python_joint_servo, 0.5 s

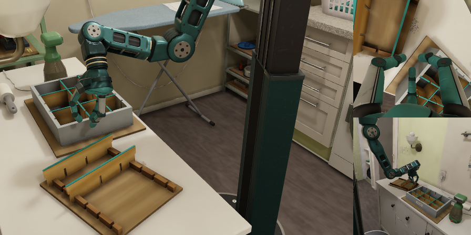R joints -13 17 93 41 -107 73, 485 175 121, 29 12 -95, 60 -80 8, 31, tips 0 -24 153, 21 12 152, -21 12 152. Torso joints 811. Base. Camera 289 1136 689, -6 -86 -51, -100 7 0
arm.servo_j([-0.233, 0.300, 1.618, 0.713, -1.860, 1.269])
arm.gripper.move(0.031)
arm.move_thumb(0.000, -0.024, 0.153)
arm.move_index(0.021, 0.012, 0.152)
arm.move_middle(-0.021, 0.012, 0.152)
torso.move(0.811)
base.move(0.000, 0.000, 0.000)

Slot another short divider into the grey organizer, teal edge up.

arm.servo_j([-0.327, 0.415, 1.336, 0.736, -1.848, 1.212])
arm.move_thumb(0.000, -0.024, 0.152)
arm.move_middle(-0.020, 0.012, 0.152)
